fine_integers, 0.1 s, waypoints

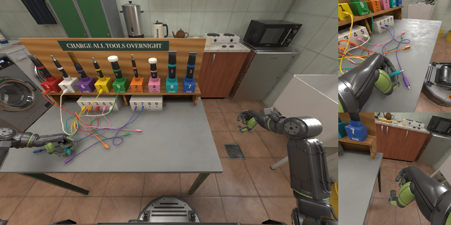R 447 -337 114, 17 42 -89, 96 -28 5, 17, tips 17 25 107, 17 69 107, 6 44 74, -10 40 66, -21 39 60. L 350 487 19, -30 -44 -85, -77 63 -5, 1, tips 19 -34 107, 19 -54 109, 6 -45 63, -10 -42 56, -22 -41 51. Base. Head 0 46. Camera 102 2 557, 70 0 -72, 0 -100 0
44725,-33666,11436,-22591,-17207,-5896,1675,1733,2474,10666,1699,6926,10744,641,4372,7446,-986,3989,6604,-2110,3946,5976,34950,48733,1898,11124,-23858,3836,78,1890,-3379,10691,1866,-5441,10857,650,-4473,6294,-1029,-4218,5617,-2191,-4141,5085,0,0,0,5,8011

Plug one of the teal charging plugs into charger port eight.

44708,-33752,11415,-22576,-17192,-5910,1730,1744,2480,10665,1685,6928,10737,640,4384,7390,-994,3988,6555,-2159,3955,5902,35125,45908,6398,11356,-22075,4794,0,1886,-4529,10040,2166,-4094,10105,651,-4516,6201,-1033,-4281,5502,-2149,-4139,5072,12,39,2,-17,7997
